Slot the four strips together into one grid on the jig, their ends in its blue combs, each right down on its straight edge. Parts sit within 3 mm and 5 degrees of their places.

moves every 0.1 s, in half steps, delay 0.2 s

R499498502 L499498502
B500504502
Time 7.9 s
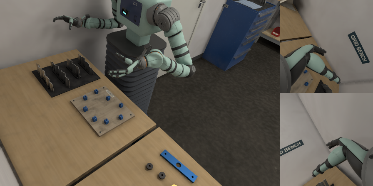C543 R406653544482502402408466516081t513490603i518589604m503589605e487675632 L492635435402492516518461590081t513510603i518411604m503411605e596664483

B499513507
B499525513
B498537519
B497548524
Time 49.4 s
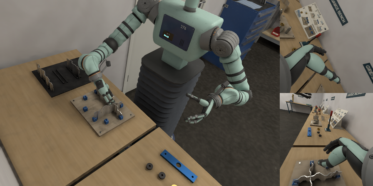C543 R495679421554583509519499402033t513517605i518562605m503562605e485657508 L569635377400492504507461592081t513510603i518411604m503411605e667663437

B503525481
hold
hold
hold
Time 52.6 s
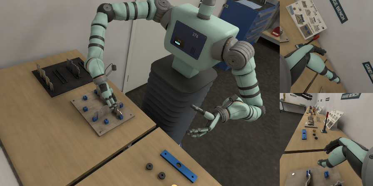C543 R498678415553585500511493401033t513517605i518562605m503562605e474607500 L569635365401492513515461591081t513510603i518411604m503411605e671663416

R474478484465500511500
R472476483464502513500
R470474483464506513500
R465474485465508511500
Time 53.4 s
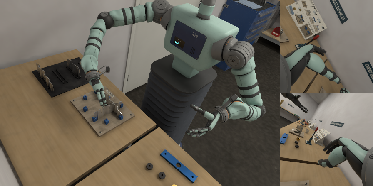C543 R485669405536582455513448416033t513517605i518562605m503562605e474623512 L569635366401492513515461591081t513510603i518411604m503411605e671663416

R443476494475524515500
R440478497477526514500
R436480501481528515500
R432484506484530515500
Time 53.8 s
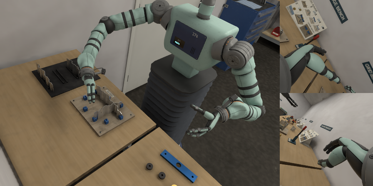C543 R472663402518574435509433426033t513517605i518562605m503562605e476631517 L569635366401492513515461591081t513510603i518411604m503411605e671663416

R428488510486532515500
R427492515491534516500
R429496519495536514500
R427498523498536514500
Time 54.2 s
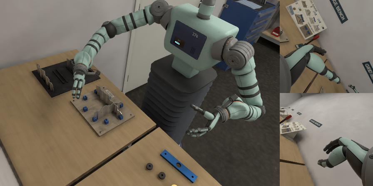C543 R456660403495566425501425434033t513517605i518562605m503562605e479639519 L569635366401492513515461591081t513510603i518411604m503411605e671663416

R429502527502536513500
R431508531505536513500
R432510536508536512500
R435512538512534511500
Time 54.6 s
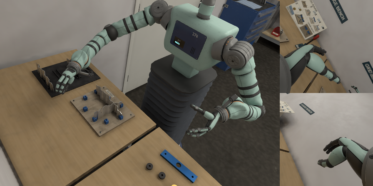C543 R439660408469563429492424436033t513517605i518562605m503562605e481643521 L569635366401492513515461591081t513510603i518411604m503411605e671663416

R438516544515534508500
R443518548516534506500
R447520549519532506500e489482506
R450522552522532506500e487478505
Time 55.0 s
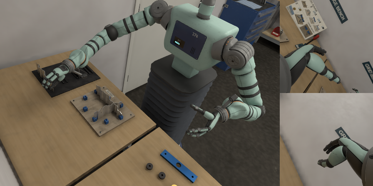C543 R423664416447565445481428433033t513517605i518562605m503562605e481643522 L569635366401492513515461591081t513510603i518411604m503411605e671663416

R453522554523530505500e489480503
R456524557524528503500e492482503
R460524558526528502500e493484502
R466524561527528500500e493486502
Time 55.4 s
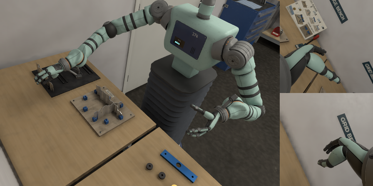C543 R411670429434569470467438429033t513517605i518562605m503562605e479640524 L569635366401492513515461591081t513510603i518411604m503411605e671663416

R470526562528526499500
R476524562528524496500
R479522562529522494500
R483520563531522496500
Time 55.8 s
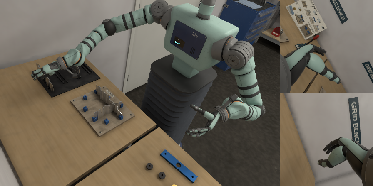C543 R402676443430572498453452426033t513517605i518562605m503562605e477637525 L569635366401492513515461591081t513510603i518411604m503411605e671663416

R487518564529522494500
R490518564531520493500
R494518563532518492500
R497520562532518489500
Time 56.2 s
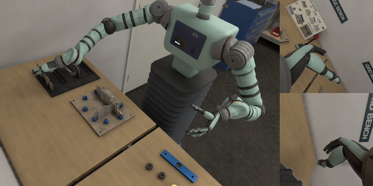C543 R398681457435572525439471426033t513517605i518562605m503562605e477635525 L569635366401492513515461591081t513510603i518411604m503411605e671663416

R500522557528516490500
R502526545524514492500
R503524532517510494500e501502487
R501520517508504497500
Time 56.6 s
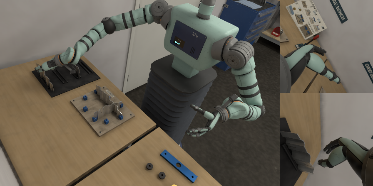C543 R397686471445567549429492430033t513517605i518562605m503562605e476635526 L569635366401492513515461591081t513510603i518411604m503411605e671663416

R502512507
hold
hold
hold
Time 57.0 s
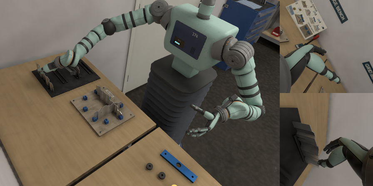C543 R397691476449565557426500433033t513517605i518562605m503562605e477636524 L569635366401492513515461591081t513510603i518411604m503411605e671664416

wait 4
R499506504t500505500i500497500m500497500
R495518506503500500500t500511500i500491500m500491500
R491532510t500507500i500489500m500489500
R489538515t500506500i500495500m500495500
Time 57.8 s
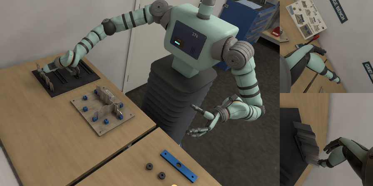C543 R397692476449565557426500433031t513518605i518561605m503562605e477636523 L569635366401492513515461591081t513510603i518411604m503411605e671663416

R491532513i500497500m500498500
R493520510t500506498i500497499m500499499
R499508504t500502500i500497500m500497500
R502500504t500505498i500497499m500498499
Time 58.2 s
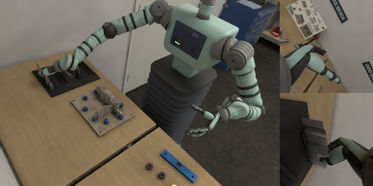C543 R395700479449564558426501433014t513526605i518553605m503553605e479639519 L569635366401492513515461591081t513510603i518411604m503411605e671664416

Rt501510497i500494498m500497499
R501496501t500499500i500500501m500499500
Rt500502501i500495500m500494499
Rt500503501
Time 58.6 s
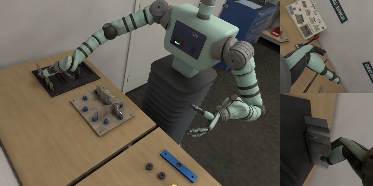C543 R394702479449564557426501433004t513532603i518548604m503550604e479640518 L569635366401492513515461591081t513510603i518411604m503411605e671663416

Ri499493498m501493498
Rt500506499i499494497m501495498
Rt501508497i499493497m501493496
Rt501512496i500493497m500492496
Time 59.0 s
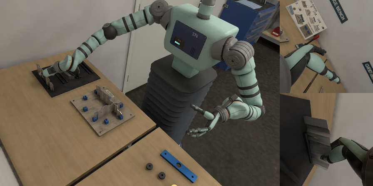C543 R394702479449564557426501433000t513533605i518545605m503546604e479640518 L569635366401492513515461591081t513510603i518411604m503411605e671663416

Rt501514494i500492496m500492495
Rt501516493
Rt501518493i499492496m500492495
hold
